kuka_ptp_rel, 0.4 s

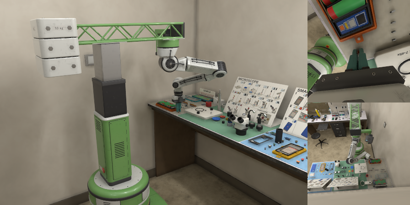R joints 21 83 -132 143 51 -72 -130, 548 188 21, 0 0 -100, 99 -15 0, 7. Torso joints 398. Base. Camera -643 -1448 671, 49 83 -28, 86 -51 -3

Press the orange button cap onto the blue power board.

PTP_REL {A1 -7.12, A2 3.01, A3 7.96, A4 0.04, A5 8.68, A6 -1.20, A7 -1.77}
GRIP(0.0)
